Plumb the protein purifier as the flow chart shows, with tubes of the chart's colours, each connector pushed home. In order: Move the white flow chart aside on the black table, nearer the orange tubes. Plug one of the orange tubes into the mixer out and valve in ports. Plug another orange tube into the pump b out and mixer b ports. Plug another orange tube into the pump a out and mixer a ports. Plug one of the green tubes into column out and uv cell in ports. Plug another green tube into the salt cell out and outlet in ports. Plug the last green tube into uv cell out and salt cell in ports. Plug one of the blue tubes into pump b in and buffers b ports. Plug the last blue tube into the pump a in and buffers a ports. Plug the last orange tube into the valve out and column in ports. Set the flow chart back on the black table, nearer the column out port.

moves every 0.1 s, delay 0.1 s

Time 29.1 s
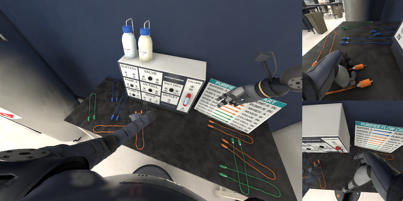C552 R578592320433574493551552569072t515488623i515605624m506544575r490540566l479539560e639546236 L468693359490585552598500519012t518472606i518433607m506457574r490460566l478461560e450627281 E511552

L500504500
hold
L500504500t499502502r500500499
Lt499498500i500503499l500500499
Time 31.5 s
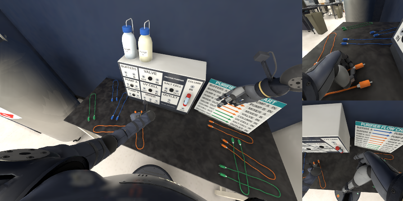C552 R578592320433574493551552569072t515488623i515605624m506544575r490540566l479539560e639546236 L468690359490585552598500519000t518463606i519447608m506457569r490460561l479460555e448628281 E511552

Lm500500497r500499498l500500498
Lm500499498l500499498
L500500500
R499501500501498499500t500506501i499494501 L500496500r500499499
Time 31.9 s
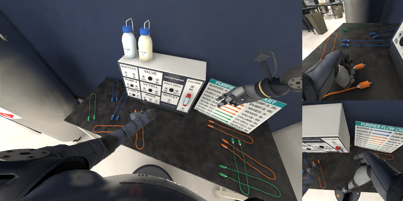C552 R578592320433574493551552569072t515488623i515605624m506544575r490540566l479539560e639546236 L468689359490585552598500519000t518463606i520447608m506456566r490459559l479459553e448628281 E511552

R498503500502492496500t500511501i499489501 L500488499501500499500e493499501
R494508501504485492500t500513501i500488501 L501479500502501498500e486500499
R488518502507477488500t500511498i500487493 L502469501503504495500e481501496
R482527501510470485500t500511492i500487487 L507460504505508492500e477501494
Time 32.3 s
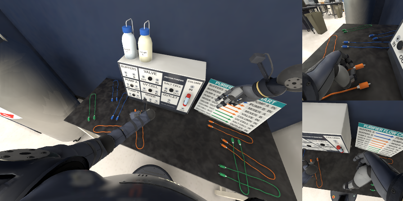C552 R577595320441580486543545578053t515500624i515593625m506544575r490540566l479539560e639546239 L468682359493584554598498517000t518463606i520447608m506456566r490459558l479459552e443628280 E511552

R477534500513466482500t501513484i501488484 L515451507508512488500t500496498i500504498e480503489
R473539499515464482500t501510485i502490489 L521446509510515484500t500495498i500505498m500500499r499499499e483504487
R471540497515463482500t501511490i501494495 L523444510512516482500t500494497i501506497m500499498l500500499e482501492
R470540496516463482500t500504496 L522443510512517483500t500493497r500499498e480498497
